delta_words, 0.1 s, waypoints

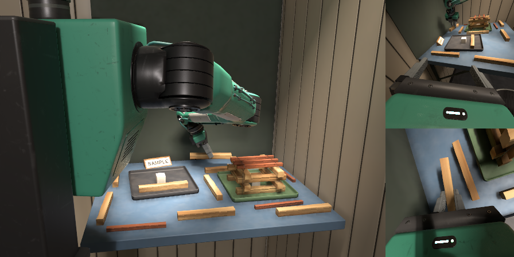R 77 448 1294, 47 88 11, 0 12 -99, 21. L -474 398 1029, 83 24 50, 43 30 -85, 110. Base. Camera 510, 0 25 97, 100 0 0

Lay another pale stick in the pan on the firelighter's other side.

R left 20 near 10 tipaway 0 close 21 L right 1 up 1 tipaway 0 B500500500
